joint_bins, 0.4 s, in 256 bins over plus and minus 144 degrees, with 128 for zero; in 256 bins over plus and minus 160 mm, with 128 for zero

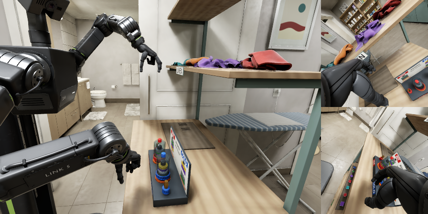R joints -20 58 7 125 80 -66 -39, 352 -278 138, 0 0 -100, 48 88 0, 40, tips 12 14 104, 20 66 105, 5 66 105, -8 34 55, -18 33 50. L joints 144 20 -117 108 100 -66 82, 476 21 463, 0 0 -100, -100 -1 0, 71, tips 13 1 105, 20 -81 105, 5 -83 105, -8 -34 55, -18 -33 50. Torso joints 802. Base. Camera 366 -721 493, 21 94 -27, 98 -21 2

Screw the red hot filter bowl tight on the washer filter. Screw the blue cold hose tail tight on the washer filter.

143 122 118 120 115 128 143 126 128 128 128 128 128 128 128 128 128 128 128 128 128 128 128 121 121 124 129 118 132 141 227 128 136 127 128 125 128 128 126 127 128 128 130 128 128 128 129 128 128 128
